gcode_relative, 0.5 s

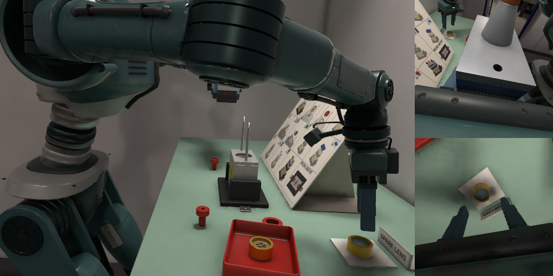R 559 -238 74, 14 -5 -99, 37 93 1, 60. L 336 196 228, 0 -94 -34, -100 -1 0, 56. Base. Camera 276 -717 304, 1 97 -22, 100 0 5

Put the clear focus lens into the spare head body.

T1 G91 G1 X-1.9 Y-2.1 Z-24.0 A0.0 B0.0 C0.0 S52.9
T2 G91 G1 X0.0 Y0.0 Z0.0 A0.0 B0.0 C0.0 S39.6
